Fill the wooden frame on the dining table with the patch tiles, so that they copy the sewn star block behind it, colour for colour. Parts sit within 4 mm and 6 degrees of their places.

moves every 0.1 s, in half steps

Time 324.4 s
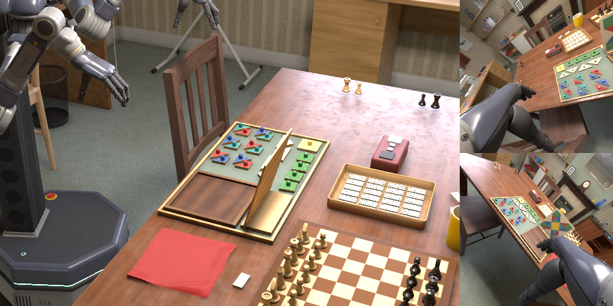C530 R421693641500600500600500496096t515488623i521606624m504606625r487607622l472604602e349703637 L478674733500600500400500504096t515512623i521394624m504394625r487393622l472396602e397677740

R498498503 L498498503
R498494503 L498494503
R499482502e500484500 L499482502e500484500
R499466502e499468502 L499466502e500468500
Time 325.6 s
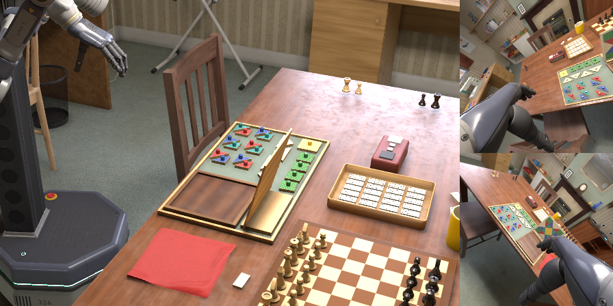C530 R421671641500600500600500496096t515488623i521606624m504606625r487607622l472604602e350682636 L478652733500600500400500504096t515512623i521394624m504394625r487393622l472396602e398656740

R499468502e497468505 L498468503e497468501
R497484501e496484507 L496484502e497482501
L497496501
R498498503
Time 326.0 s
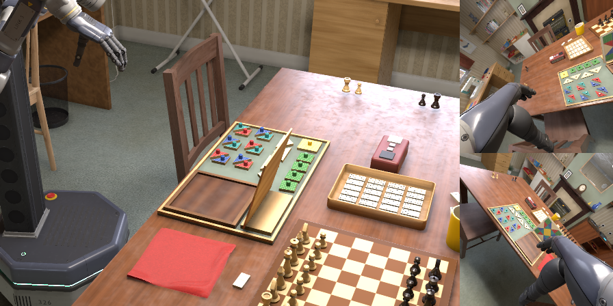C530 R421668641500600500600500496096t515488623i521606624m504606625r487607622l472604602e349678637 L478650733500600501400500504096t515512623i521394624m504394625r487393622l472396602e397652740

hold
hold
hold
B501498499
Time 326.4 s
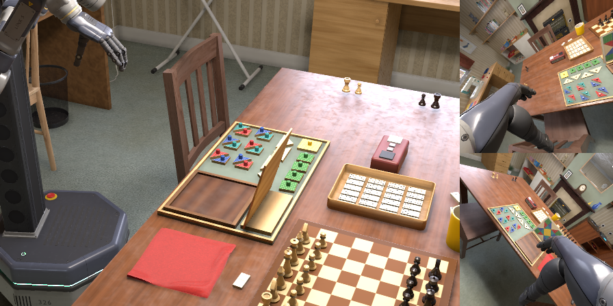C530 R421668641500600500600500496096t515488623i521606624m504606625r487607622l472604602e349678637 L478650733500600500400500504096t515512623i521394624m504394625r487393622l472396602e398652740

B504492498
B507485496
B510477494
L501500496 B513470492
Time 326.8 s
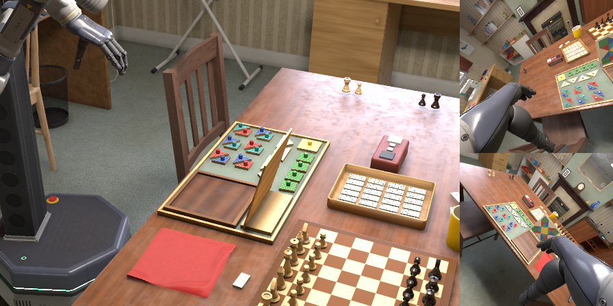C530 R423668633500600500600500494096t515488623i521606624m504606625r487607622l472604602e351678631 L481649724500600500400500506096t515512623i521394624m504394625r487393622l472396602e400652733

B516464490
B518459488
B520454487
B521450486
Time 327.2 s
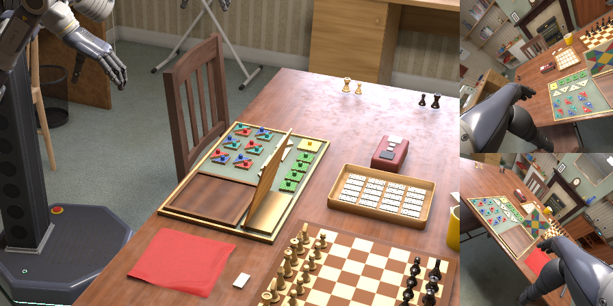C530 R425668610500600500600500491096t515488623i521606624m504606625r487607622l472604602e353678613 L487649699500600500400500509096t515512623i521394624m504394625r487393622l472396602e406652713

B523446484
B525443484
B526441484
B525441483
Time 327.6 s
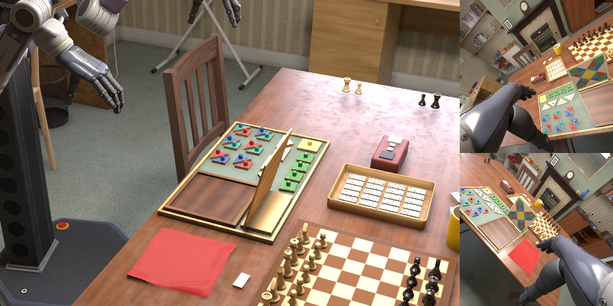C530 R428668580500600500599500486096t515488623i521606624m504606625r487607622l472604602e356678587 L494650666500600501401500514096t515512623i521394624m504394625r487393622l472396602e413652685

B525441483
B525441483
B525443484
B524446485
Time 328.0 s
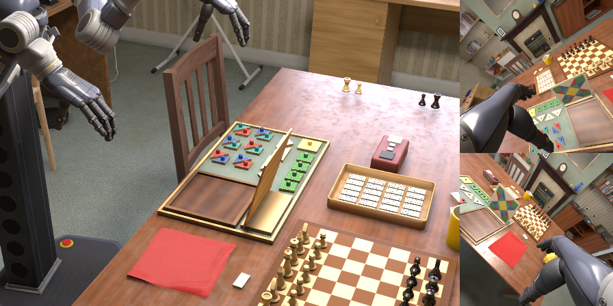C530 R428668550500600500598500481096t515488623i521606624m504606625r487607622l472604602e356678561 L498649633500600501402500519096t515512623i521394624m504394625r487393622l472396602e419652655

B522449486
B520453487
B518459488
B516465489
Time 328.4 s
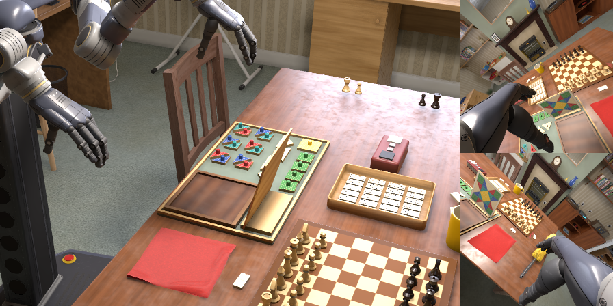C530 R428668527500600500597500477096t515488623i521606624m504606625r487607622l472604602e357678539 L501649607500600501403500523096t515512623i521394624m504394625r487393622l472396602e423652631

B513471491
B510477494
B507484496
B504491497
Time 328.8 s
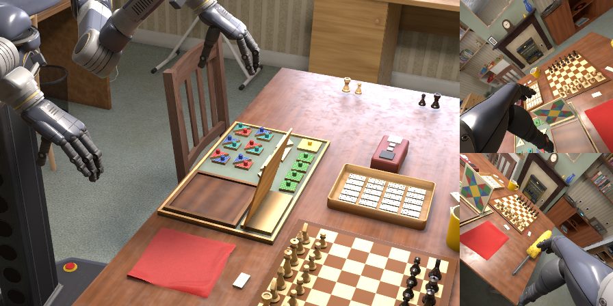C530 R427668516500600500597500475096t515488623i521606624m504606625r487607622l472604602e356678528 L502649595500600501403500525096t515512623i521394624m504394625r487393622l472396602e425652619

hold
hold
hold
hold
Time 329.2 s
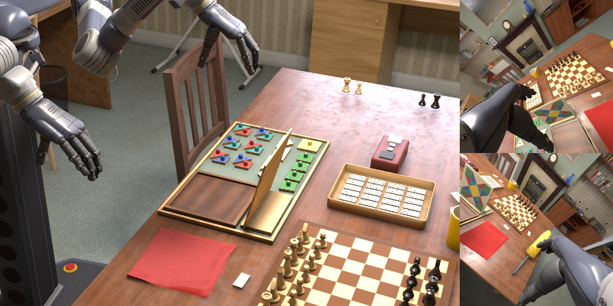C530 R427668517500600500597500475096t515488623i521606624m504606625r487607622l472604602e356678527 L502649595500600500403500525096t515512623i521394624m504394625r487393622l472396602e425652618

hold
hold
hold
hold
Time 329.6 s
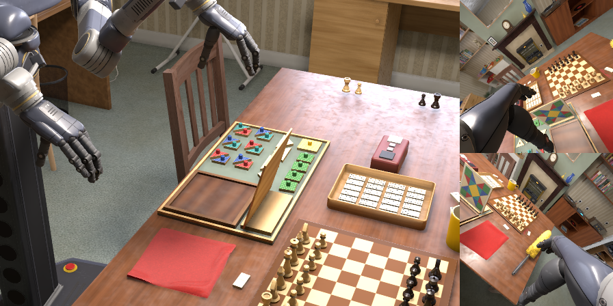C530 R427668516500600500597500475096t515488623i521606624m504606625r487607622l472604602e356678527 L502649594500600501403500525096t515512623i521394624m504394625r487393622l472396602e425652618

hold
Li499500500m500505500r500501500
Li497500500m500529496r500518501l500505503
Li496500500m501554477r501549490l503533506
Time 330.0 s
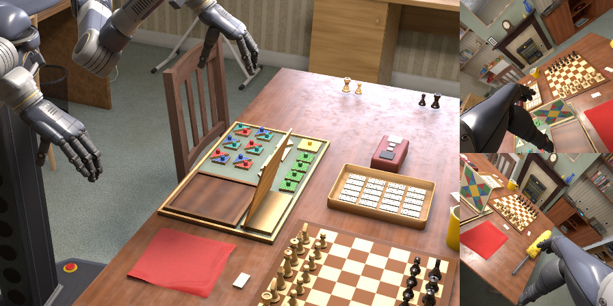C530 R427668516500600500597500475096t515488623i521606624m504606625r487607622l472604602e356678527 L502649594500600501403500525094t515512623i519394624m504411624r488403623l472398604e425652618

Li495500500m502554460r502563461l507560489
Lm502533455r502546449l507559461
Lm501512470r501519460l502532454
Lm500501488r501503479l501507468
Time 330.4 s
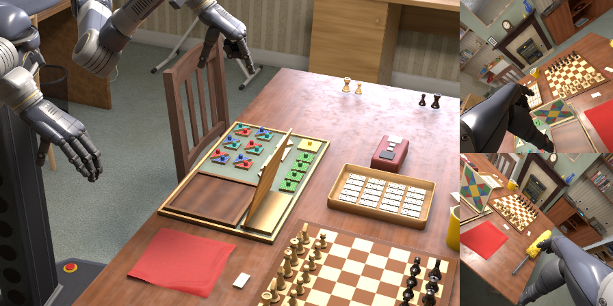C530 R427668516500600500597500475096t515488623i521606624m504606625r487607622l472604602e356678527 L502649595500600501403500525072t515512623i515395624m506456578r489460575l478463573e425652618

Lm500501496r501500493l501499491
Lr501500495l501500498
Lt500499500i500502501l501500497
L500510514500502500500t500491502i500510502r500500498
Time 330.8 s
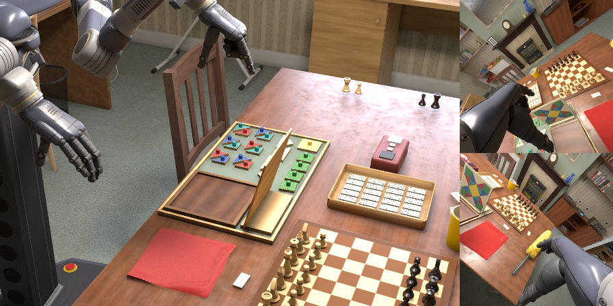C530 R427668516500600500597500475096t515488623i521606624m504606625r487607622l472604602e356678527 L502650595500600501403500525070t515511623i515395624m506457575r490460566l479461561e425652618

L502526530t500489501
L506546549500504500500t500492501
L508562565500508500500t500495500i500504500
L509570573500508500500t499500500i499500500
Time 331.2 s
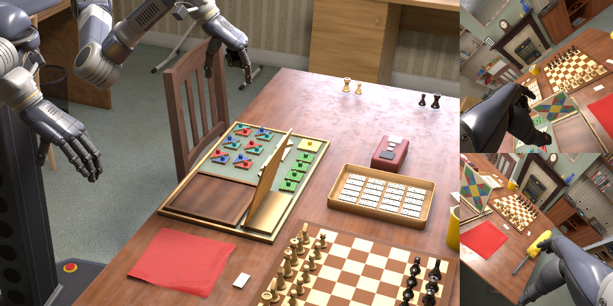C530 R427668516500600500597500475096t515488623i521606624m504606625r487607622l472604602e356678527 L504661606500600500404500529055t515501624i515406626m506457575r490460566l479461560e424661619

L510570576500508500500t500491501i500508501m500500498r500500499l500500499e498552513
L510570576500508500500t500497500i500502500m500499500r499500500l500499500e497550515
L509570573500508500500t500491501i500508501m500500499r500500499l500500499e502548518
L511572574500508500500t501483500i501516500m500500497r500500498l500500498e506548520
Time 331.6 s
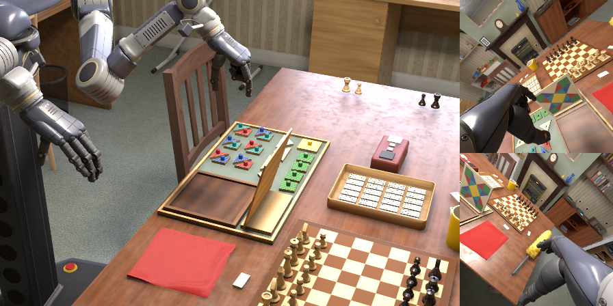C530 R427668516500600500597500475096t515488623i521606624m504606625r487607622l472604602e356678527 L506677622500600500406500535046t515495625i515412626m506456574r490460565l479461559e424672623

L510572576500508500500t500498500i500501500m500500501r500500501l500500501
L510570576500508500500t500493499i500505499m500500499r500500499l500500499
L510570576500508500500t499512499i499488499m500500502r500500502l500500502
L510572576500508500500i500492499m500500501
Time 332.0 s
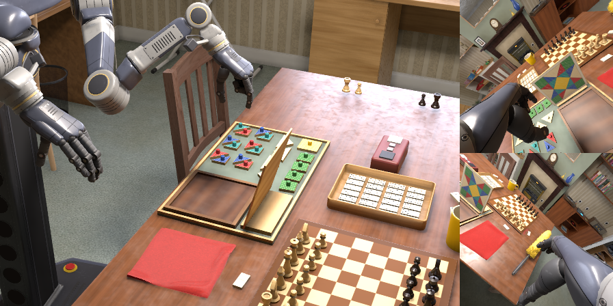C530 R427668516500600500597500475096t515488623i521606624m504606625r487607622l472604602e356678527 L508693638500600500409500541041t515492625i515413626m506457573r490460565l479461559e426682628

L509572573500508500500l500500501e513538528
L509570573500506500500e513534528
L508570575500506500500e515534532
L508562568500506500500
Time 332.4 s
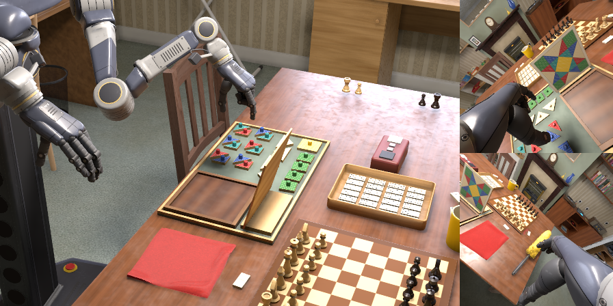C530 R427668516500600500597500475096t515488623i521606624m504606625r487607622l472604602e356678527 L510707652500600500411500545051t515498624i515408625m506457574r490460566l478461560e430691635

L506550552498506499500
L502530533
L500510514500502500500
hold
